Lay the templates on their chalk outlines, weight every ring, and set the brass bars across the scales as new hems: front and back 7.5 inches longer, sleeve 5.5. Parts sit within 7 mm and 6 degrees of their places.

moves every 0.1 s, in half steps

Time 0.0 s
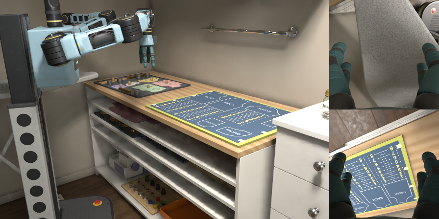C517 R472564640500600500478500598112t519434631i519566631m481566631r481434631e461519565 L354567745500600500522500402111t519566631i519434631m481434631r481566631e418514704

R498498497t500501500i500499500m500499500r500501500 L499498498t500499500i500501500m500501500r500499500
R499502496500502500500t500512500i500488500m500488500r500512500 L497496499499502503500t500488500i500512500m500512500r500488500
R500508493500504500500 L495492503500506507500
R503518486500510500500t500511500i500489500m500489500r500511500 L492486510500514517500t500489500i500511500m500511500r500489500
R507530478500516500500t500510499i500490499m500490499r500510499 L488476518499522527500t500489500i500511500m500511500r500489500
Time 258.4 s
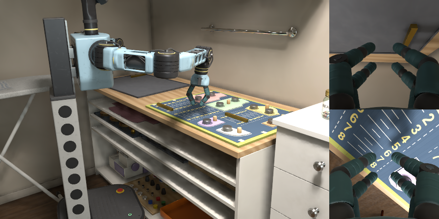C517 R529605604489599502598512484022t518481631i519519631m481519631r481481631e495549538 L437602826545582535438500579025t518521631i519479631m481479631r481521631e368544746

hold
L498498497
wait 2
B499503500
L499498498 B497513500
B494526500
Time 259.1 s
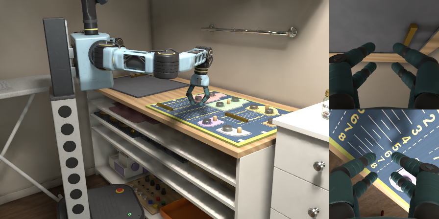C517 R529605605488599502598512484022t518481631i519519631m481519631r481481631e494549540 L437601827545582535438500579025t518521631i519479631m481479631r481521631e367544748

B492535501
B492534501
B494523501
hold
hold
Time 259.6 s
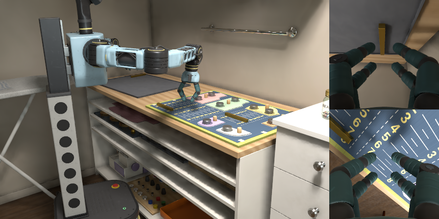C517 R520604619489599501598511485022t518481631i519519631m481519631r481481631e486549552 L428603841545582534438501579025t518521631i519479631m481479631r481521631e359544759

hold
hold
hold
hold
hold
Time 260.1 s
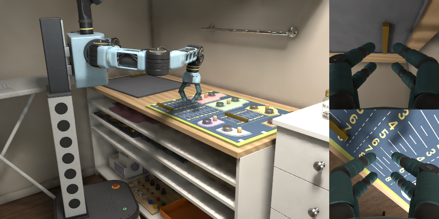C517 R521605617489599502598512485022t518481631i519519631m481519631r481481631e487549551 L429602839545582535438500579025t518521631i519479631m481479631r481521631e359544759

hold
hold
hold
hold
L511530512
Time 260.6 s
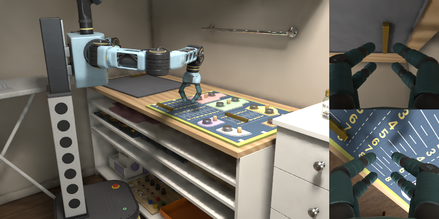C517 R521605617489599502598512485022t518481631i519519631m481519631r481481631e487549551 L429602839545582535438500579025t518521631i519479631m481479631r481521631e359544759

L523560523
L532576529500502500500
L530570526
L519550516
L509532506
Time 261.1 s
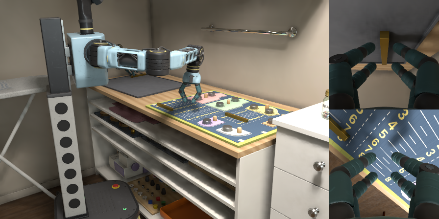C517 R521605617488599502598512485022t518481631i519519631m481519631r481481631e487549551 L434616844545583534439501579025t518521631i519479631m481479631r481521631e371548763

hold
L501504497
hold
Lt500494500i500506500m500506500r500494500
hold
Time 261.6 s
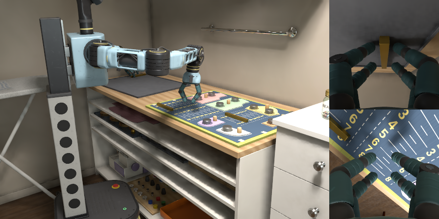C517 R521605617489599502598512485022t518481631i519519631m481519631r481481631e487549551 L435618845545582534439500579024t518520631i519480631m481480631r481520631e372548763

L499500498t500494500i500506500
Lt500494500i500506500m500506500r500494500
Lt500494500i500506500m500506500r500494500
Lt500498499i500502499m500502499r500499499
L499500498t500492496i500514494m500512495r500488495
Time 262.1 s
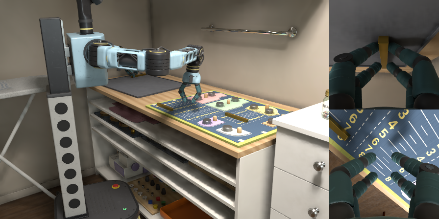C517 R521605617489599502598512485022t518481631i519519631m481519631r481481631e487549551 L435618845545582534439500579011t518513632i519485632m481488631r481512631e372548763

Lt500485492i500524487m500521488r500479488
Lt500483492i500526486m500522488r500478488
Lt500484492i500527486m500518489r500482489
Lt500483491i500528484m500519488r500481488
hold
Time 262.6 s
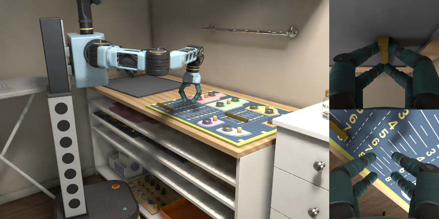C517 R521605617489599502598512485022t518481631i519519631m481519631r481481631e487549551 L435618845545582534439500579007t518511630i519487631m481495628r481505628e372548763

Lt500482491i500529484m500520488r500480488
Lt500485493i500526486m500517490r500483490
Lt500490496i500518491m500509495r500490495
Lt500493497i500514494m500506497r500494497
L499498498
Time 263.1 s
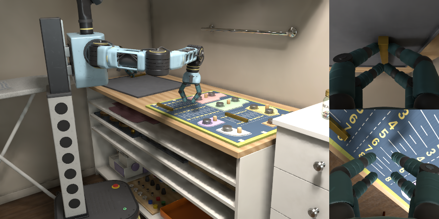C517 R521605617489599502598512485022t518481631i519519631m481519631r481481631e487549551 L435618845545582534439500579008t518512630i519487631m481494628r481506628e372548763

hold
L497498499t500491497
hold
hold
Li500515494
hold
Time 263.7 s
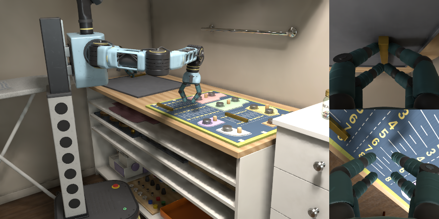C517 R521605617489599502598512485022t518481631i519519631m481519631r481481631e487549551 L434618845545582534439500579008t518512631i519487631m481494628r481506628e372548763

L501498494
L499496488i500514494
L501496477498500504500
L503496462496500505500
L505496448494500509500
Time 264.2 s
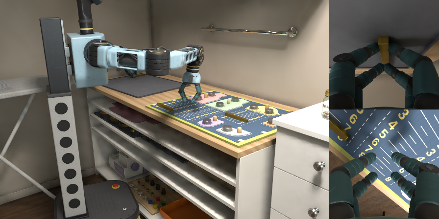C517 R521605617488599502598512485022t518481631i519519631m481519631r481481631e487549551 L435618841543584533439500579008t518512631i519487631m481494628r481506628e370548763

L504496439494500509500
L505498436492500510500t500492496m500506497r500494497
L504498434491500508500
L505498433491500508500t500491496i500515493m500507496r500493496
L505498433491500508500t500488495i500519491m500511494r500489494
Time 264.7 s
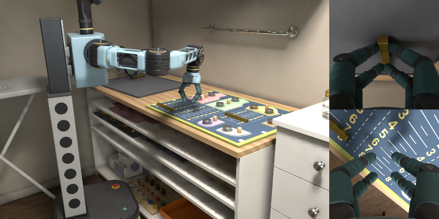C517 R521605617488599502598512485022t518481631i519519631m481519631r481481631e487549551 L436618827537588529438500579008t519512630i519487631m481494628r481506628e364545761

L506500435492502510500t500485493i500524487m500516491r500484491
L505498441492502510500t500482491i500528484m500519488r500481488
L504500449493502507500t500491496i500515493m500510495r500490495
L501500463495500506500t500501500i500499500m500499500r500501500
L500500476t500503500i500498500m500497500r500503500
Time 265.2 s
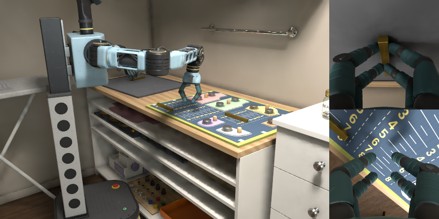C517 R521605617488599502598512485022t518481631i519519631m481519631r481481631e487549551 L437619816531592525439500579010t519513630i519486631m481493628r481507628e361544760

Lt500504500i500496500m500496500r500504500
Lt500507500i500493500m500491501r500509501
Lt500508500i500492500m500490502r500510502
Lt500505501i500492501m500490503r500510503
Li500493501m500493502r500507502
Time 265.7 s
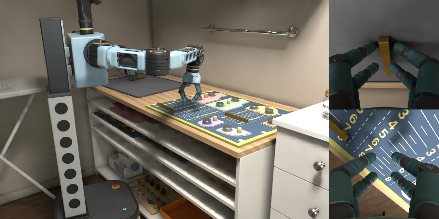C517 R521605617489599502598512485022t518481631i519519631m481519631r481481631e487549551 L437619815531592524439500579026t519522631i519479631m481483630r481517630e361543760

L499494498
L499488498
L499474498i500499500
L499456498i500503500r500501501
L500442500497500502500t500498500i500504499m500502500r500498500
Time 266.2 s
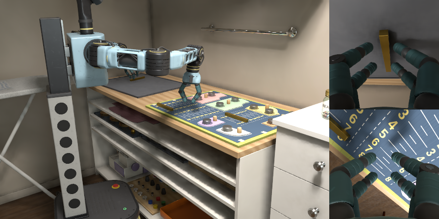C517 R521605617488599502598512485022t518481631i519519631m481519631r481481631e487549551 L437614815531592524439500579028t519521631i519476631m481480631r481520631e360543759

L505432504495498506500t500493498i500512497m500510497r500490497
L511442512487494513500t500497499i500504499m500503499r500496499
L518462519478490525500t500493498i500511497m500510497r500489497
L524482525471488532500t500502501i500498501m500496502r500504502
L528492527469486536500m500495502r500505502
